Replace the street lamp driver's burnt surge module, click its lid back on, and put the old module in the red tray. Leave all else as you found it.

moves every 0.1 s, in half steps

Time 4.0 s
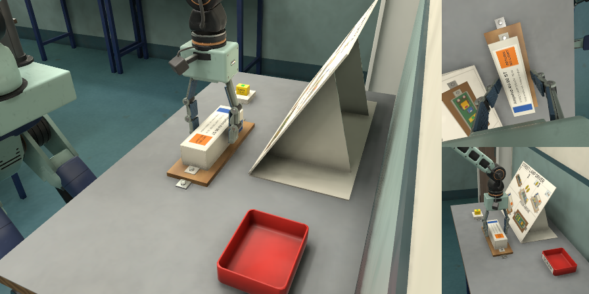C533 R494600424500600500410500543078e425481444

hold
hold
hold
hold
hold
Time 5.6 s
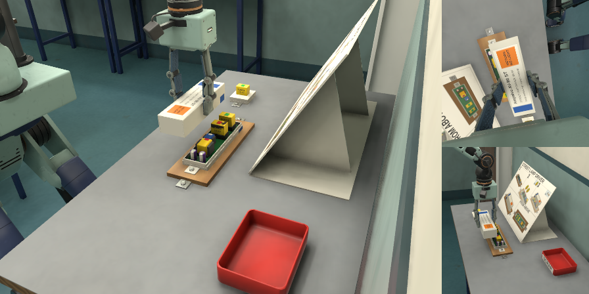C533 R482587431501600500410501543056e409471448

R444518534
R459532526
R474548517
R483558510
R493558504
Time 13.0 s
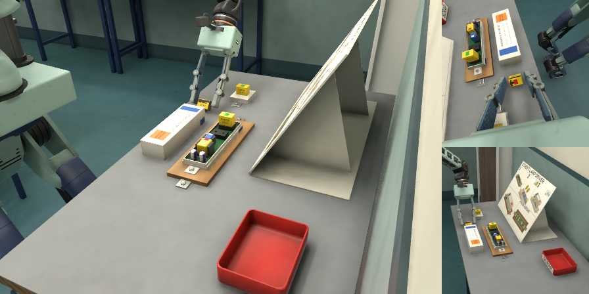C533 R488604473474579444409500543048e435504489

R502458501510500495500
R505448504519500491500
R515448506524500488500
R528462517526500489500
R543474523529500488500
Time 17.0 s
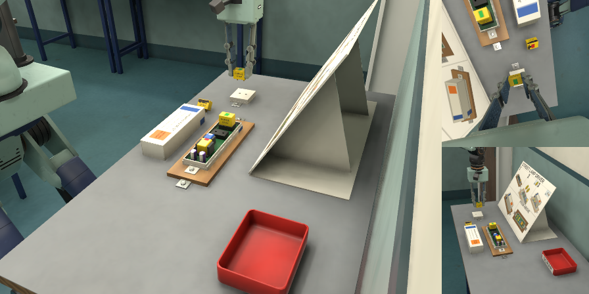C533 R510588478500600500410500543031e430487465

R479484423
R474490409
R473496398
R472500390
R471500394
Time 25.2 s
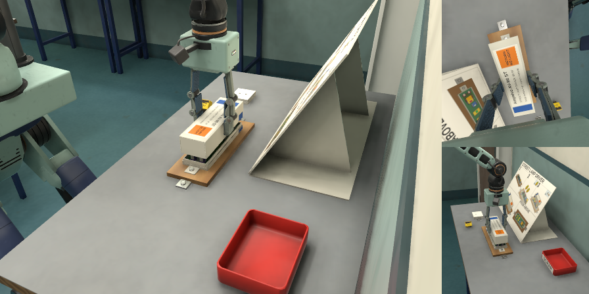C533 R494596424500600500409500542056e423479443

R499512502
hold
hold
hold
R500506500
R500514500
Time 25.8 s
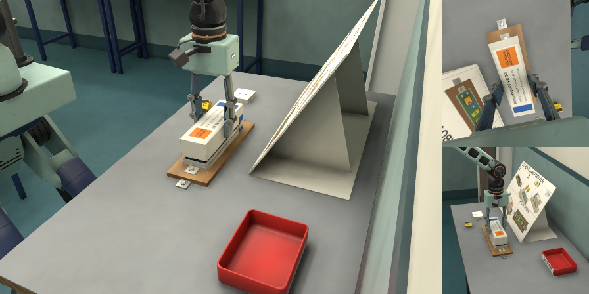C533 R494597424500600500409500542056e423480443

R500516500
R500512500
R498510499
R498512499
R500514500
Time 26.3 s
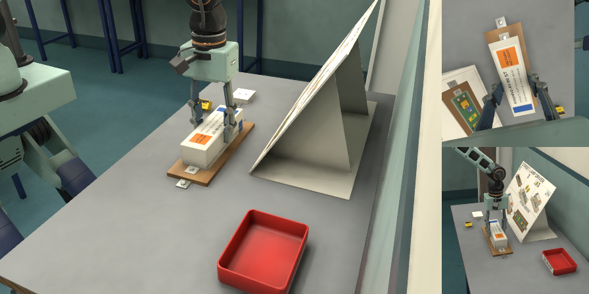C533 R494600424500600500409500542056e424481443

R500518500
R500524500
R500526500
hold
R500526500
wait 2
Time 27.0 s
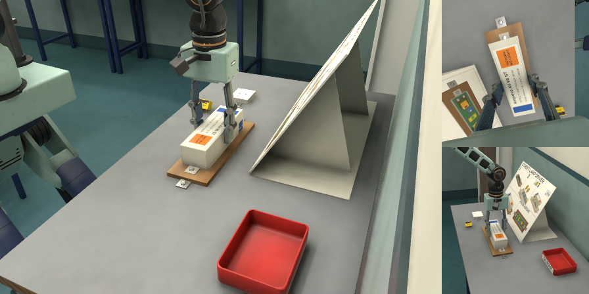C533 R494601424500600500409500542056e425481443

R500512500
R500500500
R500498500
hold
hold
R500500500500502500518
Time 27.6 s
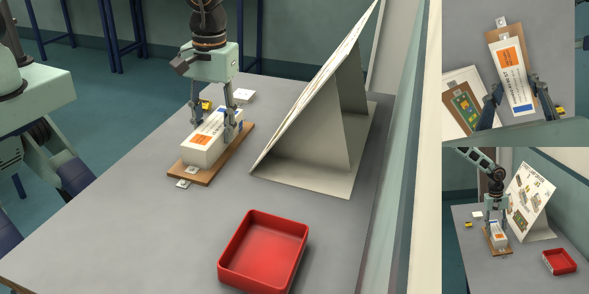C533 R494601424500600500409500542056e424481443

R500498500
R500490500
R500478500
R500462500
R499452504498498501500
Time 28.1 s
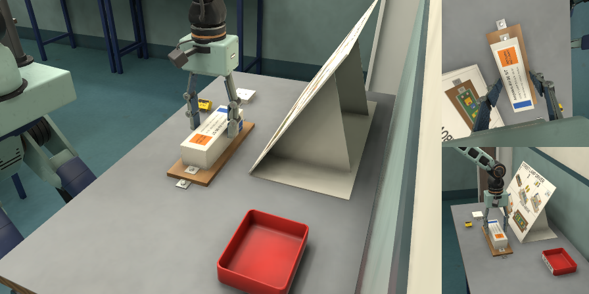C533 R494596424500600500410500543074e422479443

R497456518493500504500
R495470538488500507500
R496482565481500509500
R490492585473500513474
R488498597468500516500e514514573
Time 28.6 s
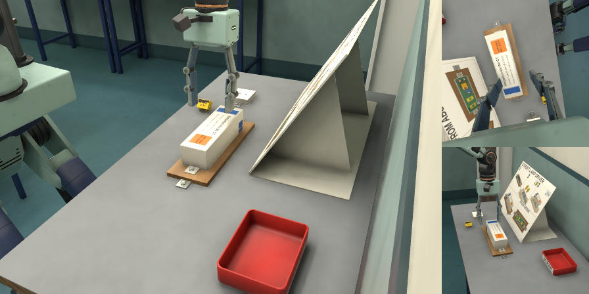C533 R492588437493599486409500542074e420478455

R489500601466500515500e522524575
R489502603466500515500
R488504599468500516500
R488508590471500514500
R490514578473500513500
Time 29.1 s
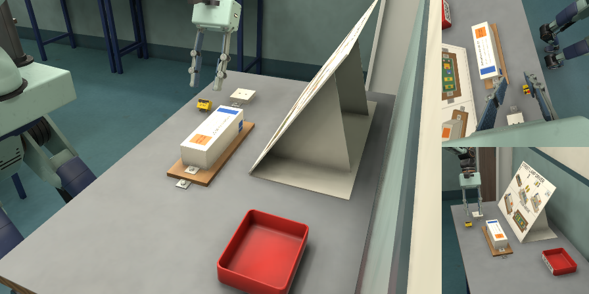C533 R489589463480588457409500542048e427487476

R491524558478500510500
R495532540483500508500
R497532518488500507500
R498528508492500506500
R500516500
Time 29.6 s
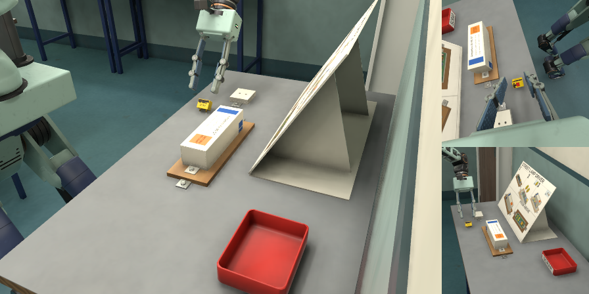C533 R488596473474579444409500542048e433499487

hold
hold
R500512500
R500526500
R500536500
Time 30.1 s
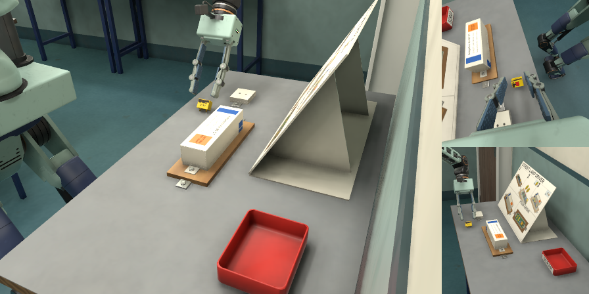C533 R488599473474579444409500542048e434501487

R500540500
R500532500
R500520500
hold
hold
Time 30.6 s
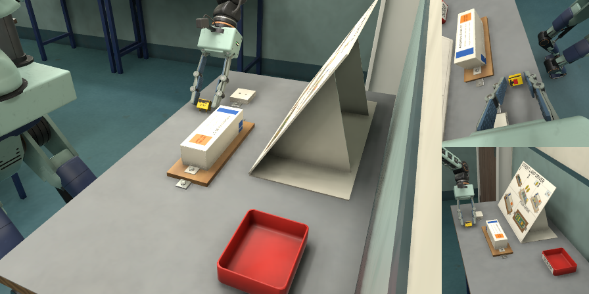C533 R488606473474579444409500542048e436504489

R500500500500500500469
hold
hold
hold
hold
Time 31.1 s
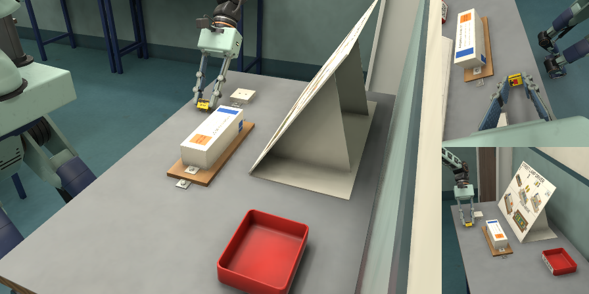C533 R488606473474579444409500542031e436505489

hold
R500498500
R500486500
R500474500500498500500
R500456500500492500500
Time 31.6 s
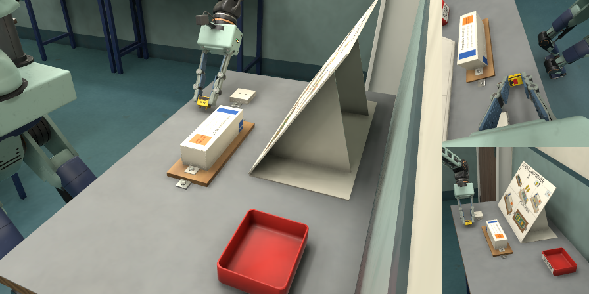C533 R488603473474579444409500542031e435503488

R501444498500484500500
R503442490500482500500
R504446480498482499500
R508456467498484501500
R508466457499484502500
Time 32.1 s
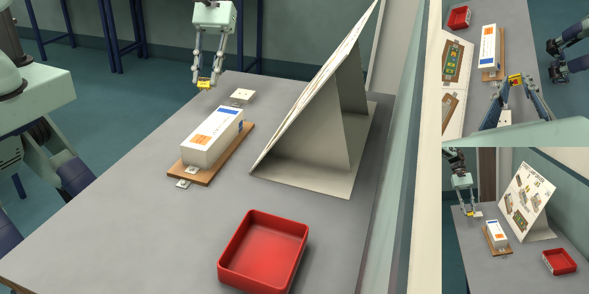C533 R489589469483579441404500527031e428492486

R511476441500482500500
R514484431500478500500
R516492417500474500500
R519498408500470500500
R519500399500468500500
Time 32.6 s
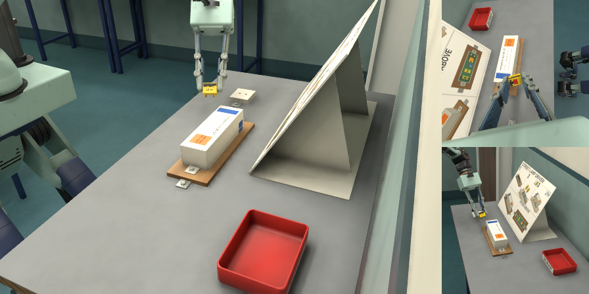C533 R493586449496579439400499506031e423484477

R520500395500468500500
R519500393501468498500
R519500393501466498500
R520500395498466499500
R521502392498466499500
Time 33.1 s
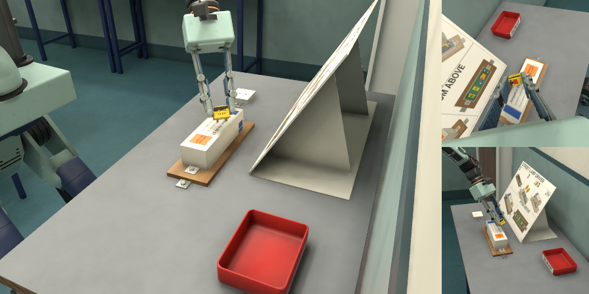C533 R498586419515579440403499475031e419477465

R521502394500468500500
R519500393501468498500
R520500395501468498500
R521500394500466500500
R521500394500466500500
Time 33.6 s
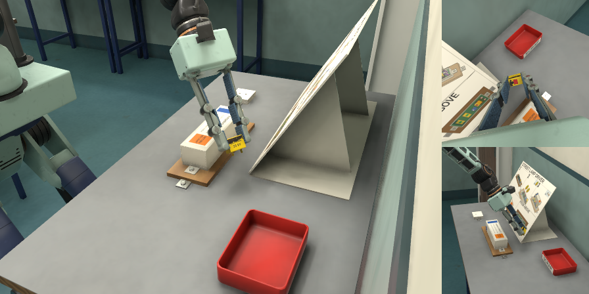C533 R504586391532579448416499446031e418475450

R521500394501466498500
R521502392501466498500
R521502392501468498500
R519504399501470498500
R517508407501472498500
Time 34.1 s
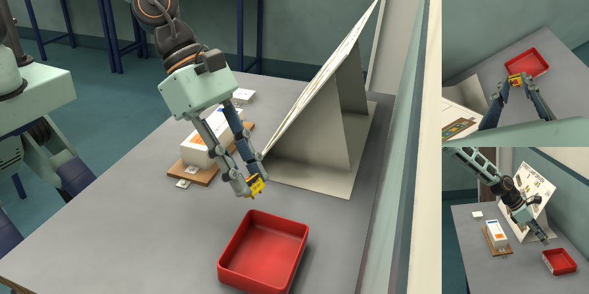C533 R509587362546579460436499424031e414479422

R514518425501476498500
R510524445501480498500
R508528467501486498500
R504524485501490498500
R501514496
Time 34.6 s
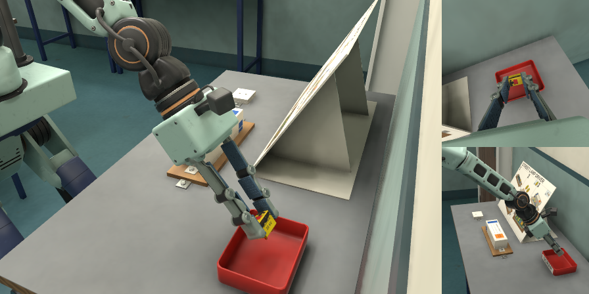C533 R511594349553579469449500414031e409488401

R500504500
hold
hold
R506510493
R512522489
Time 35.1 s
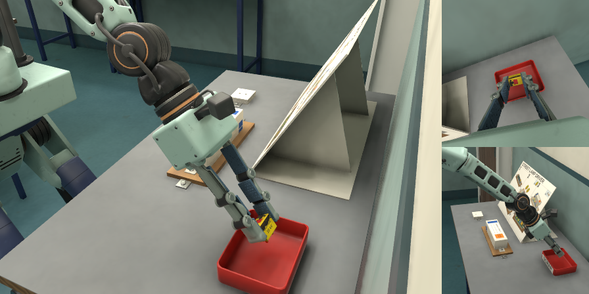C533 R512595349553579469450500414031e410489401

R509540492
R502550499
R501542502
R500528500498500499513
R500514500
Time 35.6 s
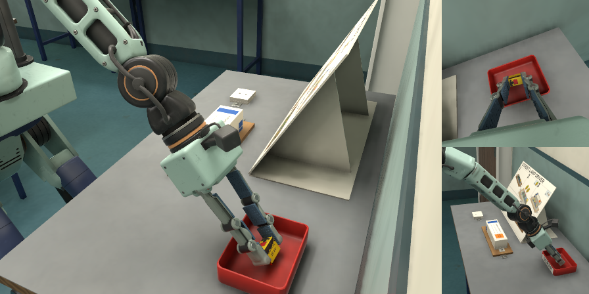C533 R513605348553579469450500414032e416494400

hold
hold
R498498499
R498488499
R500476500
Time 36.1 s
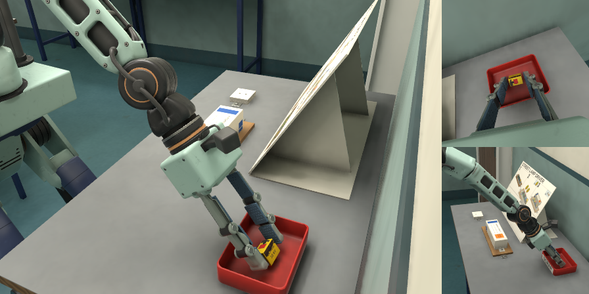C533 R513605348553579469450500414044e416493401

R500458500
R499442502
R495434503
R490440507
R482446513
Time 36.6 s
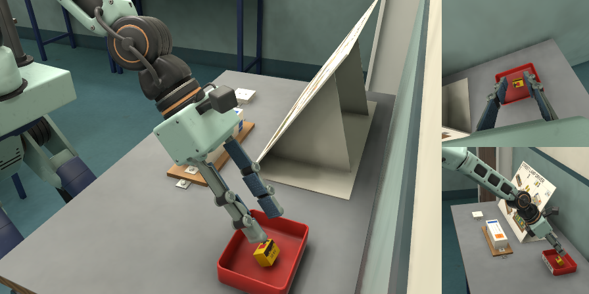C533 R512590349553579469450499414044e408487402

R471450521
R460456530
R452462536
R450472537
R450478535
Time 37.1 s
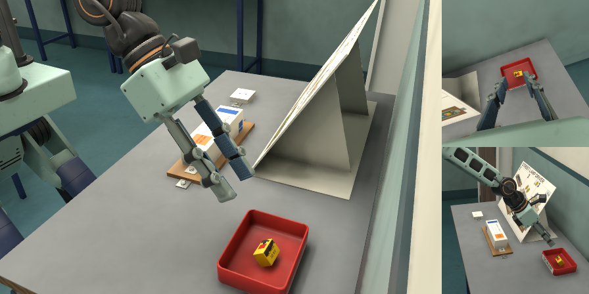C533 R501579357553578468450499414044e397476410

R461484528
R477492516
R490498507
hold
hold
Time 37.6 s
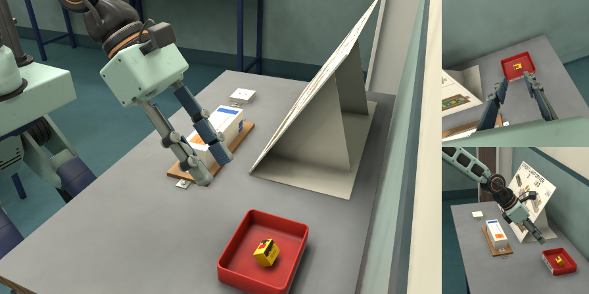C533 R495577361553579469450499414044e392472414

hold
hold
hold
hold
hold
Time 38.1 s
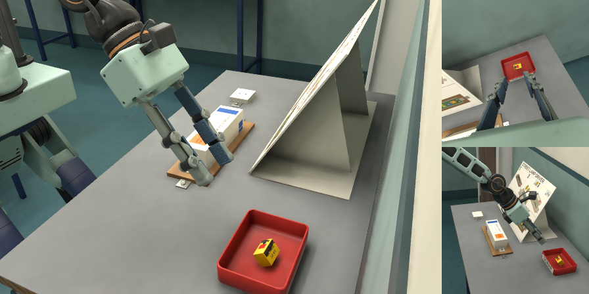C533 R495577361553579469450500414044e392472414

hold
hold
hold
hold
hold
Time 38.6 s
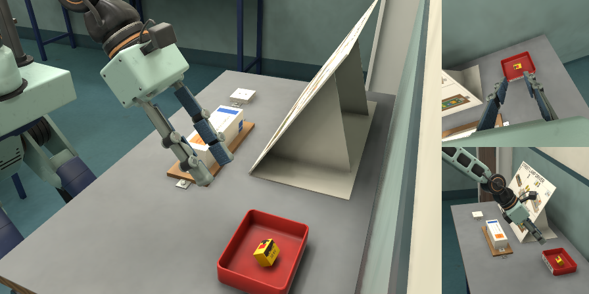C533 R495577361553579469450500414044e392472414

done
